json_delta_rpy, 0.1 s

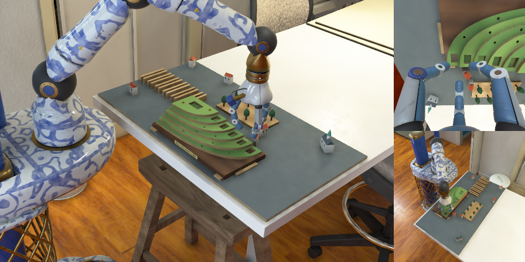R 443 -353 102, 0 1 -100, 50 87 1, 43, tips 0 -29 147, 25 15 147, -25 15 147. Base. Camera -448 -1133 864, 55 62 -55, 76 -65 4

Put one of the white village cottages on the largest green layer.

{"arm": {"position": {"x": 4.6, "y": 2.3, "z": 0.9}, "rotation": {"roll": 0.0, "pitch": 0.0, "yaw": 2.4}}}
